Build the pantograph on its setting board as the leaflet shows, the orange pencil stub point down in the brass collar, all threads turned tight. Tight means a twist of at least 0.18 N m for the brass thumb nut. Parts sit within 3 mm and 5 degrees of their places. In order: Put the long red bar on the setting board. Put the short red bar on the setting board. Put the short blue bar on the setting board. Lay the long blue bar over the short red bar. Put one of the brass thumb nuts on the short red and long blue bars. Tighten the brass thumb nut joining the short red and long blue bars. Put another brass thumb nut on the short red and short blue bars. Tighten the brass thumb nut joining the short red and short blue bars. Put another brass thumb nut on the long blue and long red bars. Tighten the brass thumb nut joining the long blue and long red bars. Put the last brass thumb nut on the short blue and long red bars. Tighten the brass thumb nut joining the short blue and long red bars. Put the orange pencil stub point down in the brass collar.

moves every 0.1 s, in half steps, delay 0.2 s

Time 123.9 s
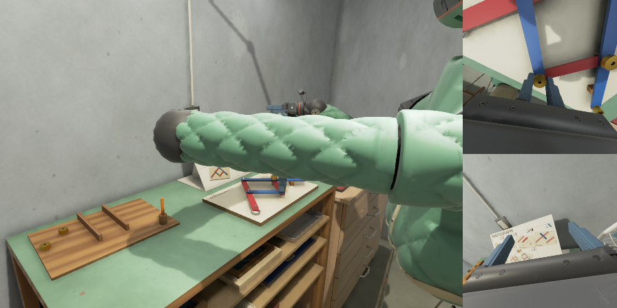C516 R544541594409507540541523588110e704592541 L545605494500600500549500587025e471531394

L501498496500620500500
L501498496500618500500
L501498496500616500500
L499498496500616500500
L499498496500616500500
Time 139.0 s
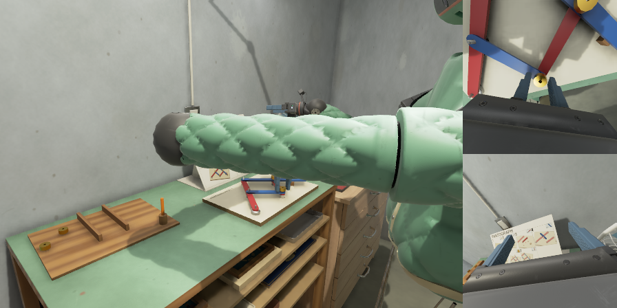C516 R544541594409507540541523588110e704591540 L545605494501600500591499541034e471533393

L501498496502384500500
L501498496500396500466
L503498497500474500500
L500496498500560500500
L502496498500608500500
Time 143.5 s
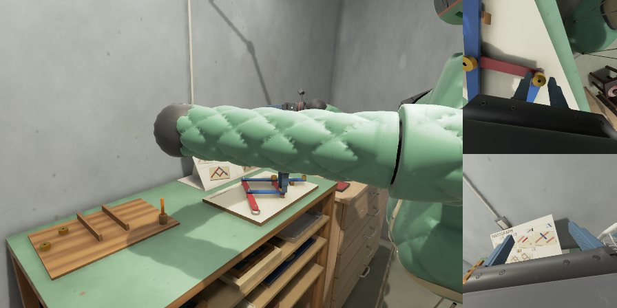C516 R544541594409507540541523588110e704591540 L545605494500600499523499403034e471529394

L501496496500388502500
L501496496502400500466e503506505
L501498496502468500500
L500498498500542500500
L502498498500584500500
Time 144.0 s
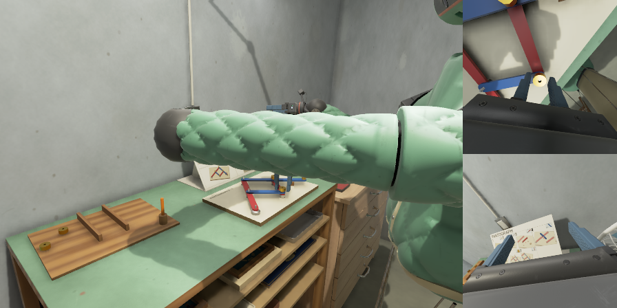C516 R544541594409507540541523588110e704591540 L545605494500600500593500464034e471531394

L502498498500592500500
L500498498500594500500
L501498496500592500500
L501498496500590500500
L501498496500590500500
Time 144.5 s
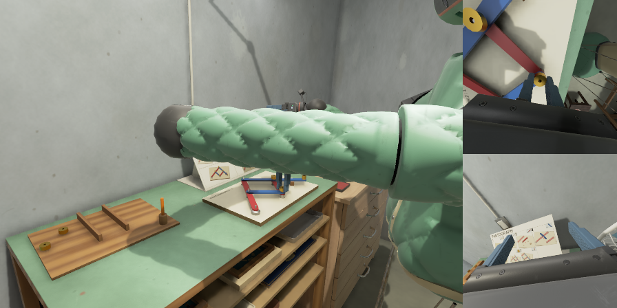C516 R544541594409507540541523588110e704591540 L545605494500600500556500417024e471529394

L500498498500584500500
L503498497500580500500
L503498497500576500500
L503498497500576500500
L503498497500578500500
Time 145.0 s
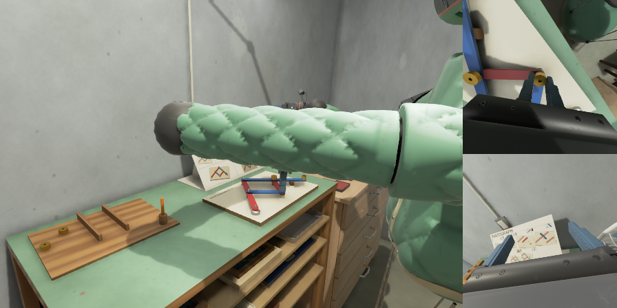C516 R544541594409507540541523588110e704591540 L545605494500600500483500401024e471527394

L501498496500574500500
L501498496500558500500
L501496496500484500500
hold
hold
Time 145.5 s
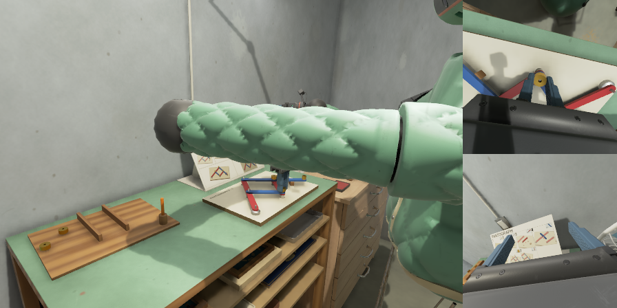C516 R545541594409507540541523588110e704591540 L545605494499600500430500429024e471526394

L500498498
hold
L500498498500496500517
hold
hold
hold
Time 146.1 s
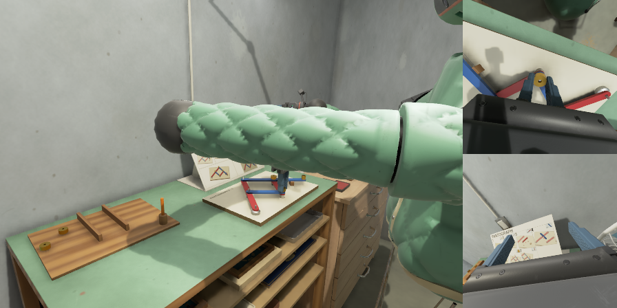C516 R545541594409507540541523588110e704591540 L545605494499600500441500419023e471527394

hold
L503496497
hold
hold
hold
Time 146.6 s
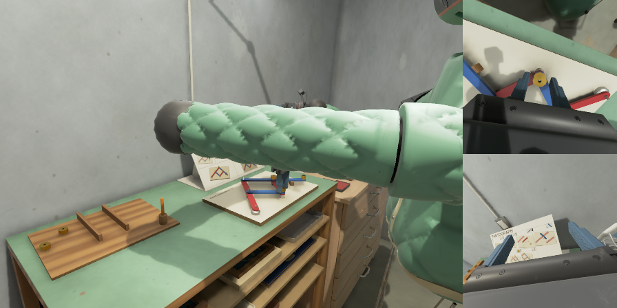C516 R544541594409507540541523588110e704591540 L545605494499600500442500419040e471527394

L498472498
L495446495500500500504
L476422488502494500500
L454418479500486500500
L427428471500472500500
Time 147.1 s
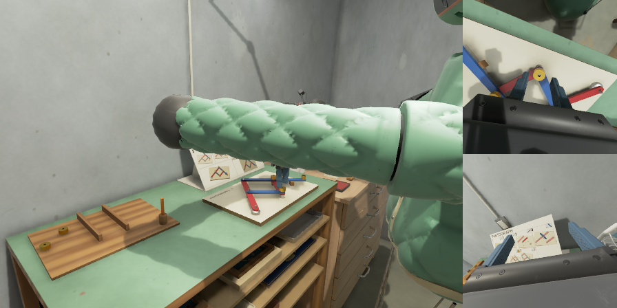C516 R544541594409507540541523588110e704591540 L544600494500600500442500419044e471524394

L406446464500458500500
L394470459500446500500
L392484461500442500500
L388494460500438500500
L394500459500440500500
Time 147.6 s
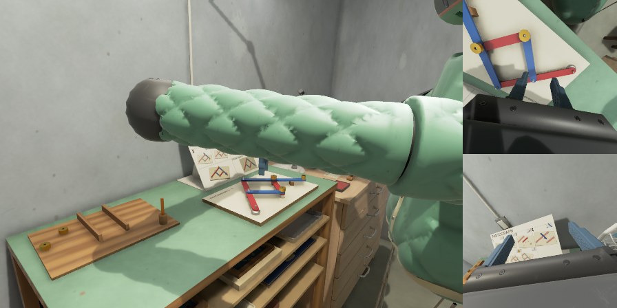C516 R544541594409507540541523588110e704591540 L522585486500600500473500404044e464516378

L391502458500438500500e484498437
L392500459500438502500e488498446
L389500458500436502500e488502444
L391502458500438500500e490508446
L391502458500438500500
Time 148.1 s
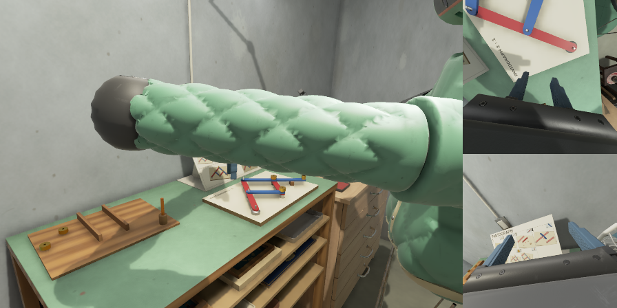C516 R544541594409507540541523588110e704591540 L494586477499600500527500404044e459514358

L391502458500438500500
L392502459500440500500
L389502458500438502500
L391500458500438502500
L389500458500438502500
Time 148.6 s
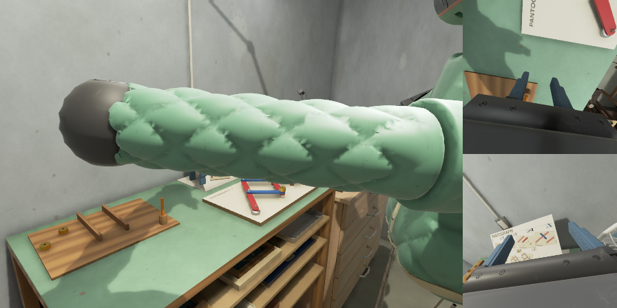C516 R544541594409507540541523588110e704591540 L466587467500600500573499432044e456516343

L391500458500438500500e499504479
L392500459502440500500
L391500458502438502500
L391504458500438502500
L392502461500438502500
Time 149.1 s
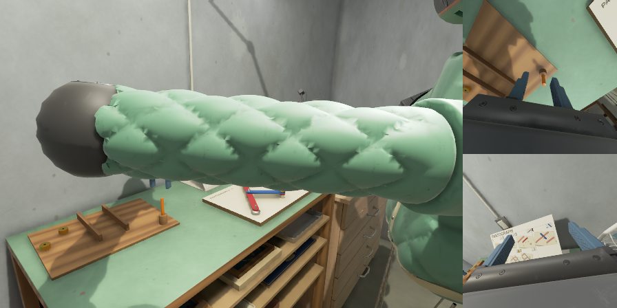C516 R544541594409507540541523588110e705591540 L437588457501600500598499480044e455516333

L392500461500440502500
L392500459500440502500
L391500458500438500500
L392502459502438500500
L392504459502440502500
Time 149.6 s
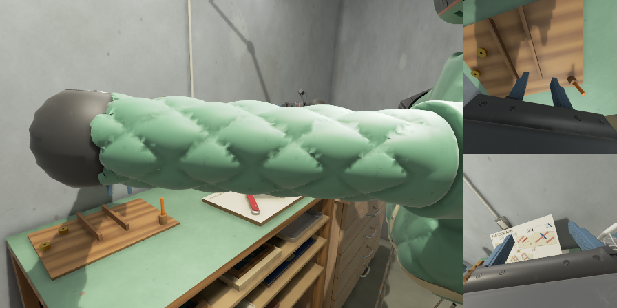C516 R544541594409507540541523588110e705591540 L409589448501600499594500535044e455518331

L391508458500448502500
L392514461500458502500
L404526464500472502500
L417538469500484502500
L453540481
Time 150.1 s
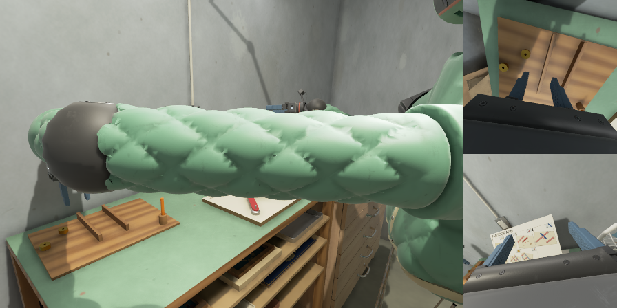C516 R544541594409507540541523588110e705591540 L380592438501600500568499573044e455522335

L481534492
L500522498
L503512497
L503502497
L502500498
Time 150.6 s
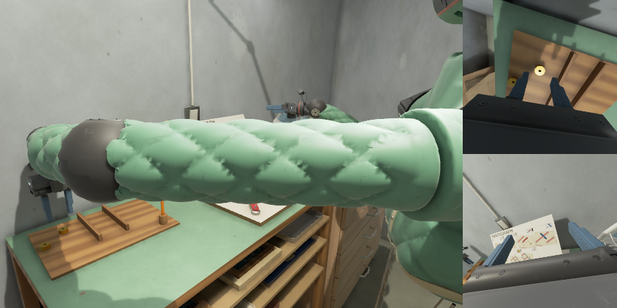C516 R544541594409507540541523588110e705591540 L372601435501600499565500576044e455528341

L502500498
hold
hold
hold
L503512497e502512525
L503530497502500502500e500520525
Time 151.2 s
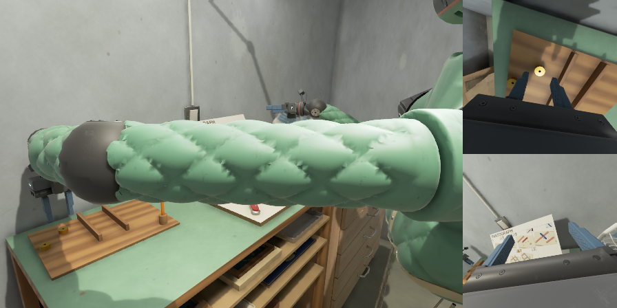C516 R544541594409507540541523588110e705591540 L372602435501600499566500576044e455528341

L500544498
L500544498
L503540497
L503528497
L501512496
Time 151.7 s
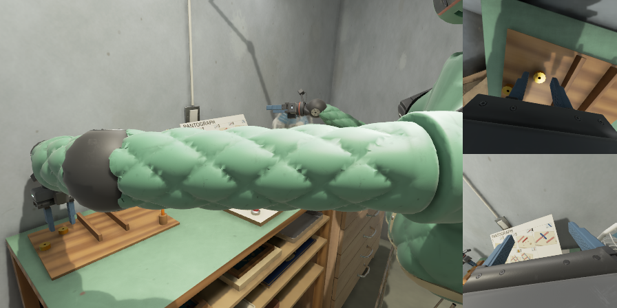C516 R544541594409507540541523588110e705591540 L372611435500600500566500575044e456531342

hold
hold
L502496498502500500460
L502498498502500500460
L503498497500500500460
L501496496500500500462
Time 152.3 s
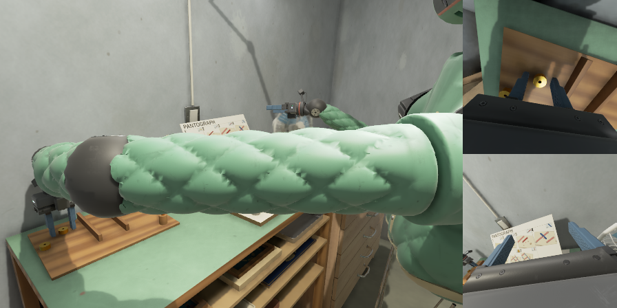C516 R544541594409507540541523588110e705591540 L372614435500600500566500576044e456534342

hold
hold
hold
hold
L504474499
L510450502
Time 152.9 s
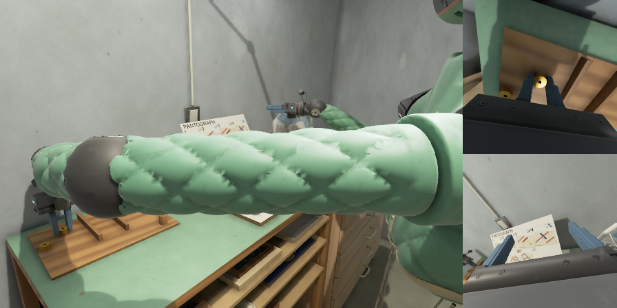C516 R544541594409507540541523588110e705591540 L371614435500600500566500576025e456534342

L527430515500496500500
L551428528500492500500
L572438545500484500500
L586454555500476500500
L593472558498472498500
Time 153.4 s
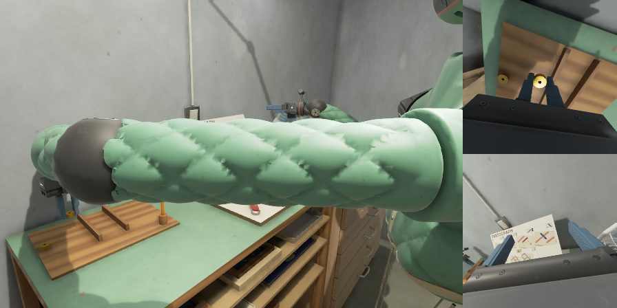C516 R544541594409507540541523588110e705591540 L378601439499600501563500578025e455527339

L591482558500470498500
L595490561500468498500e502492537
L593490558500468500500e504488538
L595490559500468500500e505488540
L594494556500468498500
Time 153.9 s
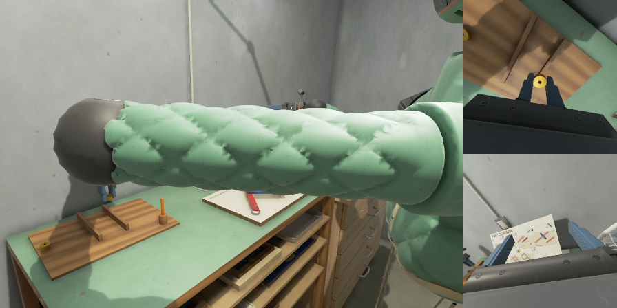C516 R544541594409507540541523588110e705591540 L402595455499600500540500592025e455521340

L593492558500468498500
L595492561500468498500
L595492561500468500500
L591492558500468500500
L597492561500466500500
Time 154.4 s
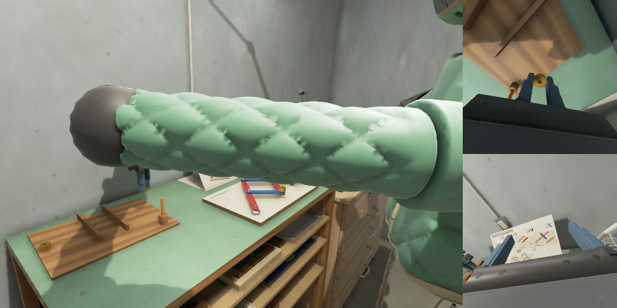C516 R544541594409507540541523588110e705591540 L426594470500600500513500599025e456518348

L595492561500468500500
L595494559500468500500
L595494559502468498500
L595492559502468498500
L595492561500468500500
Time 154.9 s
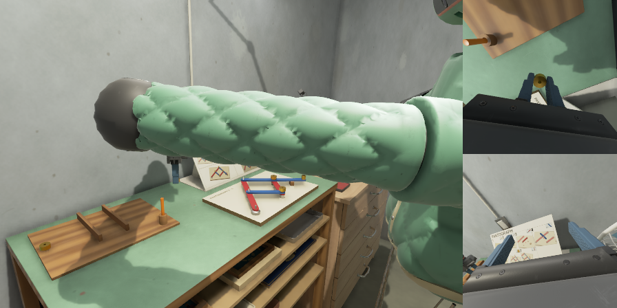C516 R545541594409507540541523588110e705591540 L449593486499600499484501599025e459515360

L597492561500468500500e525496580
L595492559500468500500e527492578
L593492558500468500500
L593492558500468500500
L595494559500468498500
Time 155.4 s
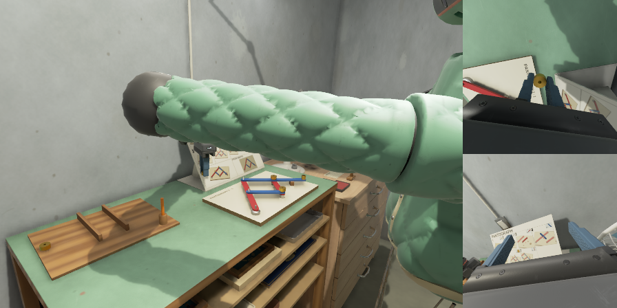C516 R545541594409507540541523588110e704591540 L474592502500600499456500590025e464513376

L595494561502468498500
L591500558502472500500
L591506558500478500500
L586518553500486500500
L572530543500492500500
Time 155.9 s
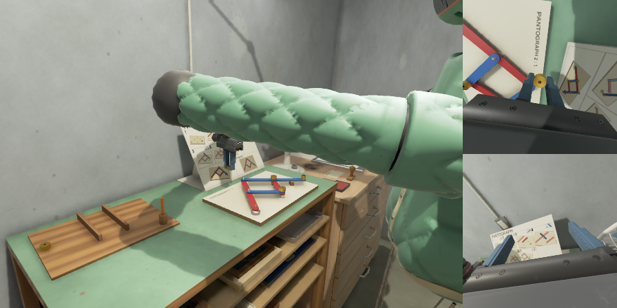C516 R544541594409507540541523588110e704591540 L498592518500600500434500575025e472512394

L544536524
L519532508
L500520498
L501510496
L500502498502500500500
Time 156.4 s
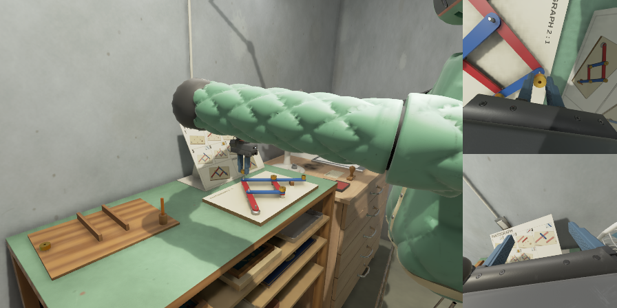C516 R544541594409507540541523588110e704591540 L510600526500600499430501571025e479516406

L502498498
hold
hold
hold
hold
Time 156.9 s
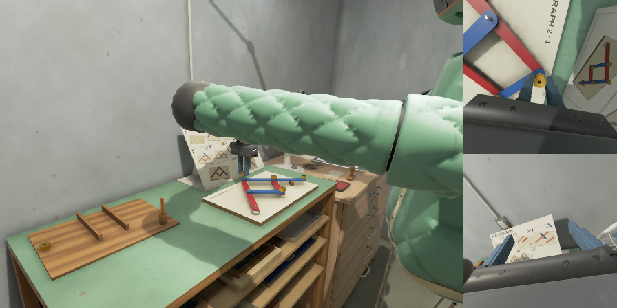C516 R545541594409507540541523588110e704591540 L510602526500600500430500572025e479517406

hold
L501498496
L499502496
L499506496
L499506496
L501504496
L500504498
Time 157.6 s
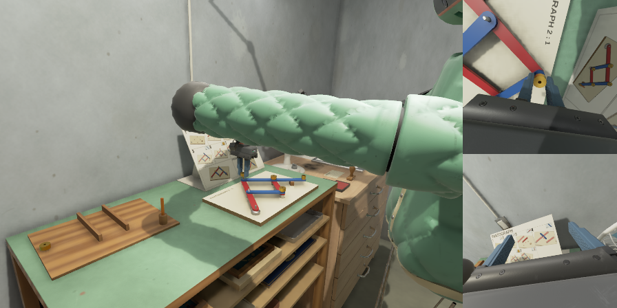C516 R544541594409507540541523588110e704591540 L509603526500600500430500571025e478518406

L500504498
L501504496
L501502496
hold
hold
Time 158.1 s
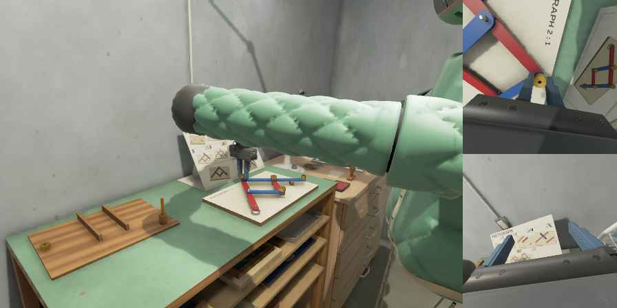C516 R545541594409507540541523588110e704591540 L509605526500600500430500571025e478519406

hold
L500498498500546500500
L500498498500592500500
L500498498500614500500
L500498498500618500500
L500498498500616500500
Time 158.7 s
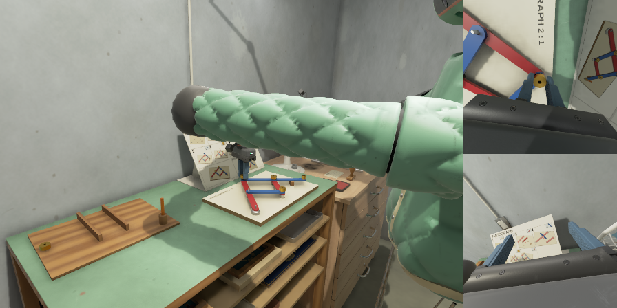C516 R545541594409507540541523588110e704591540 L509605526500600500454500589025e478520406

L500498498500618500500
L500498498500616500500
L501498496500618500500
L501498496500616500500
L501498496500618500500
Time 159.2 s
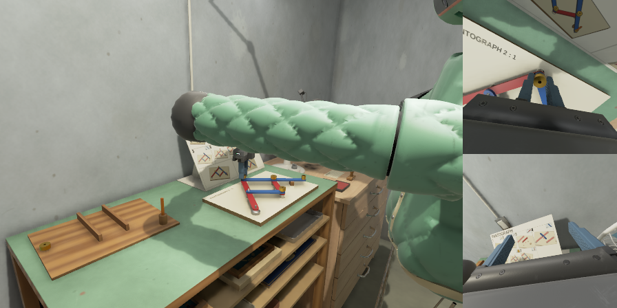C516 R545541594409507540541523588110e704591540 L509605526500600500553500584025e478523405

L500498498500618500500
L500498498500620500500
L500498498500616502500
L501498496502618502500
L501498496500616500500
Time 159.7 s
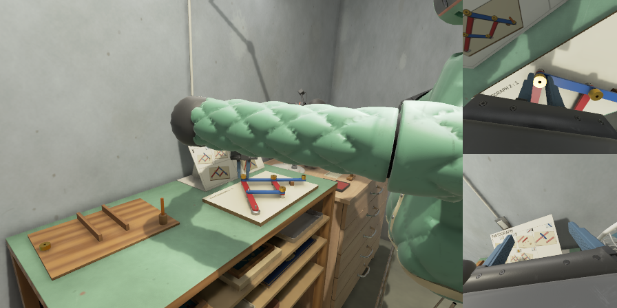C516 R545541594409507540541523588110e704591540 L510605526501600500600499497025e478525405

L501498496500618500500
L501498496500616500500
L501498496500618500500
L501498496500616500500
L501498496500618500500
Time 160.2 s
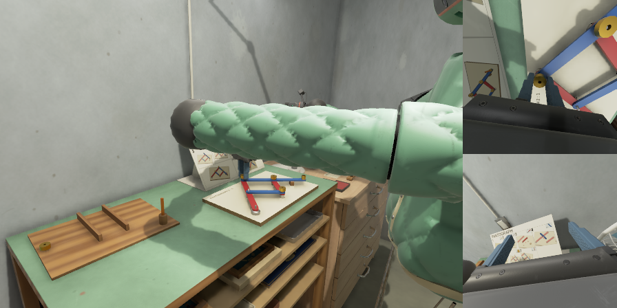C516 R544541594409507540541523588110e704591540 L510605526500600500548500412025e477527405

L501498496500616500500
L501498496500616500500
L501498496500620502500
L501498496500618502500
L501498496500616500500
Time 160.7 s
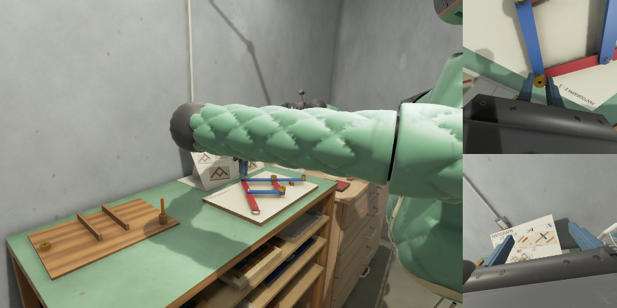C516 R544541594409507540541523588110e704591540 L510605526501600500450501413025e477528404

L501498496500610500500
L501498496500570500500
L501498496500528502500
hold
hold
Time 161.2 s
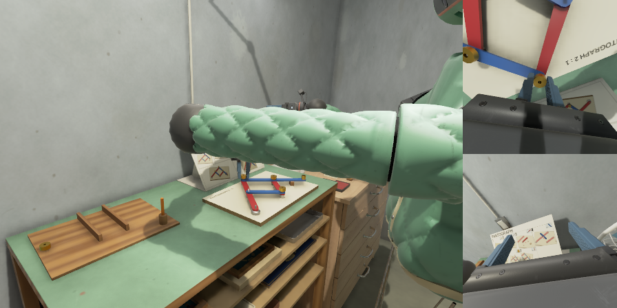C516 R544541594409507540541523588110e704591540 L510605526500600500401500487025e477529404

L501498496500454500510
L501498496500408500500e509502514
L501498496500384500500
L500498498500380500500
L502496498500382500500
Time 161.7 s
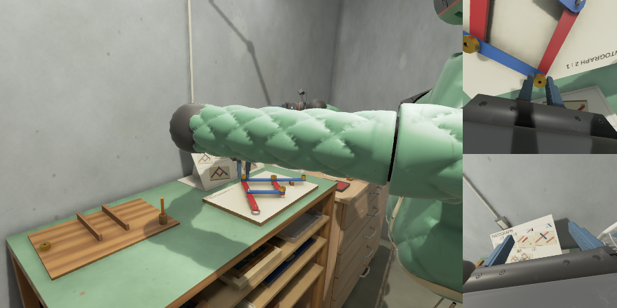C516 R544541594409507540541523588110e704591540 L510605526500600500408500461026e477529404

L502496498500382500500
L500496498500382500500
L500496498500380500500
L501496496500384500500e508496512
L503496497502382500500
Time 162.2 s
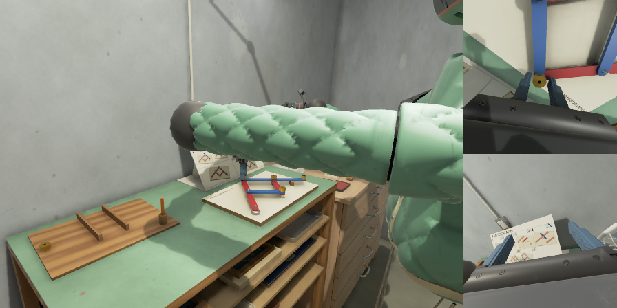C516 R544541594409507540541523588110e704591540 L510605526500600500488500401034e477528405

L500496498502382500500
L500496498500382500500
L500496498500382500500
L501496496500384500500
L501496496500384500500
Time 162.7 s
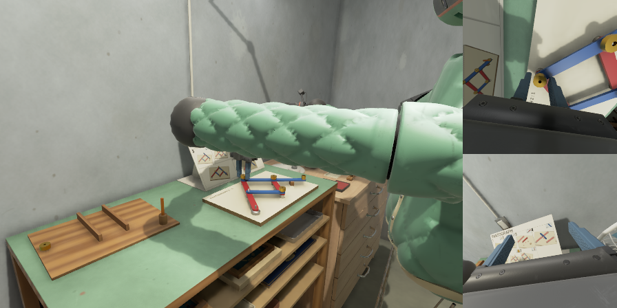C516 R545541594409507540541523588110e704591540 L510605526500600500580500440034e478526405

L500496498500382500500
L502496498502382500500
L500496498502380500500
L501496496500384500500
L501496496500380500500
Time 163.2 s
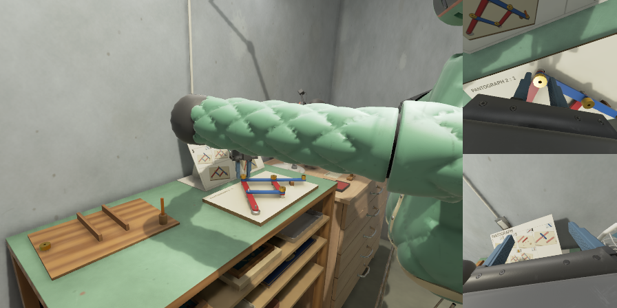C516 R544541594409507540541523588110e704591540 L510605526500600500592500539034e478524405

L503498497500384500500
L500498498500384500500
L500496498500384500500
L500496498500398500466
L501496496500476500500
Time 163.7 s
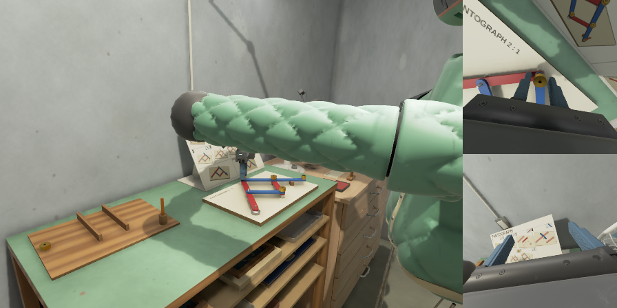C516 R544541594409507540541523588110e704591540 L510605526500600500514500599034e478522405

L501496496500558500500
L500496498500608500500
L500496498500620500500
L501496496500618500500
L501496496500616500500
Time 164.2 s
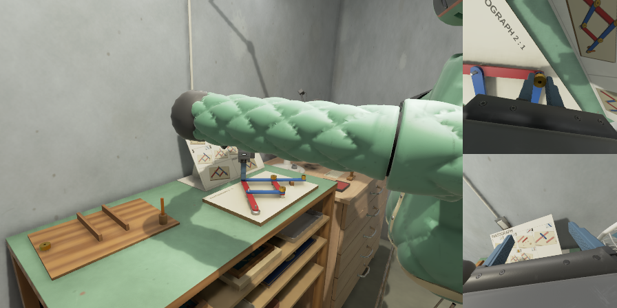C516 R544541594409507540541523588110e704591540 L509605526500600500512500599023e478523405

L501496496500616502500
L501496496500616502500
L501496496500618500500
L501496496500620500500
L501498496500618500500e508512512
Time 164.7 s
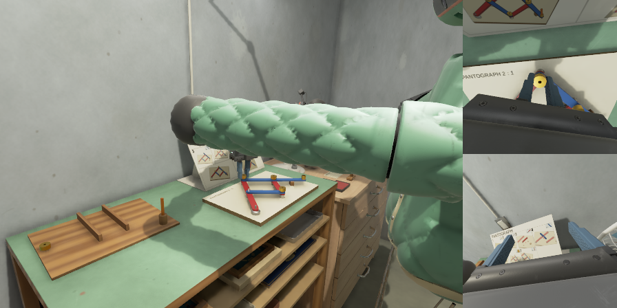C516 R545541594409507540541523588110e704591540 L510605526500600500592500540023e478525405

L501498496500618500500
L501496496500618500500
L501496496500620500500
L500496498500620500500
L500496498500618500500
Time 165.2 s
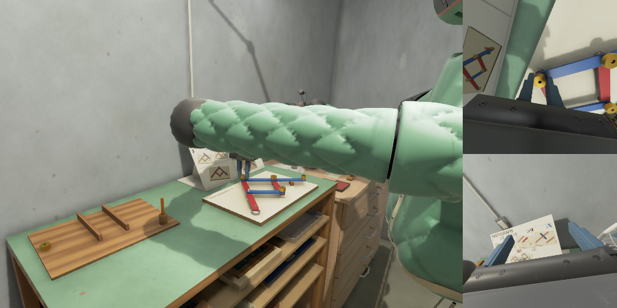C516 R545541594409507540541523588110e704591540 L510605526501600500581500441023e477526405

L501496496502618502500
L501496496502618502500
L501496496500618500500
L500498498500618500500
L500498498500618500500
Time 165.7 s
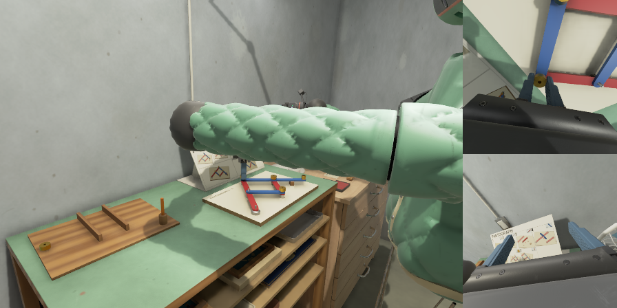C516 R545541594409507540541523588110e704591540 L510605526500600500489500401023e477528404

L500496498500618502500
L500496498500616500500
L500496498500610500500
L501496496500572500500
hold
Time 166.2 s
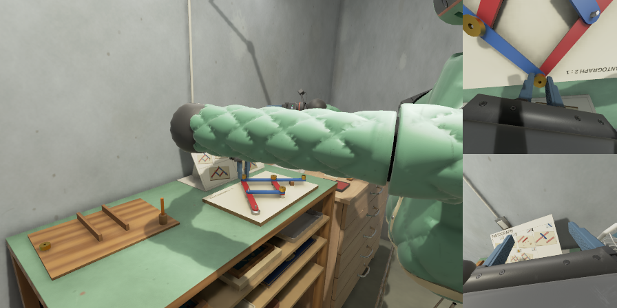C516 R544541594409507540541523588110e704591540 L510605526501600500409500459023e477529405

hold
hold
L500496498500454500511
L500496498500408500500
L501496496500384500500e508498512
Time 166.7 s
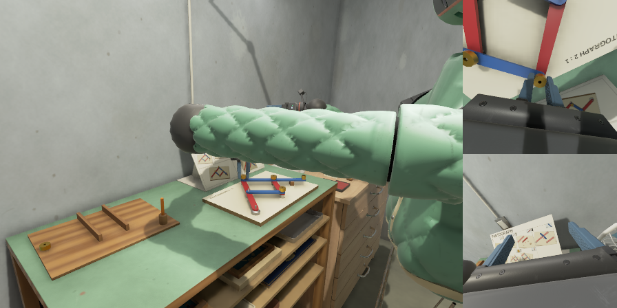C516 R544541594409507540541523588110e704591540 L510605526500600500401500490023e477529404

L501496496500384502500
L502496498500382500500
L502494498500384500500
L501496496500380500500
L501496496500382500500
